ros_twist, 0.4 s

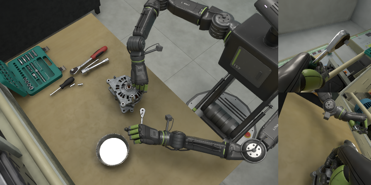R 438 -299 852, 2 -1 -100, 52 86 0, 9, tips 17 30 106, 18 64 107, 7 44 74, -10 40 66, -21 39 59. L 665 -146 913, 74 -58 -34, -21 28 -94, 0, tips 26 -67 106, 21 -44 62, 5 -40 64, -10 -36 59, -18 -33 50. Camera 855 181 1968, -30 -37 -88, -76 65 -1

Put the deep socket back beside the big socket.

right_twist: {linear: {x: -0.001, y: -0.002, z: -0.017}, angular: {x: 0.00, y: 0.00, z: 0.02}}
right_gripper: {position: 0.009}
right_thumb: {thumb_x: 0.000, thumb_y: 0.000, thumb_z: 0.000}
right_index: {index_x: 0.000, index_y: 0.000, index_z: 0.000}
right_middle: {middle_x: 0.000, middle_y: 0.000, middle_z: 0.000}
right_ring: {ring_x: 0.000, ring_y: 0.000, ring_z: 0.000}
right_little: {little_x: 0.000, little_y: 0.000, little_z: 0.000}
left_twist: {linear: {x: 0.000, y: 0.000, z: 0.000}, angular: {x: 0.00, y: 0.00, z: 0.00}}
left_gripper: {position: 0.000}
left_thumb: {thumb_x: 0.000, thumb_y: 0.000, thumb_z: 0.000}
left_index: {index_x: 0.000, index_y: 0.000, index_z: 0.000}
left_middle: {middle_x: 0.000, middle_y: 0.000, middle_z: 0.000}
left_ring: {ring_x: 0.000, ring_y: 0.000, ring_z: 0.000}
left_little: {little_x: 0.000, little_y: 0.000, little_z: 0.000}
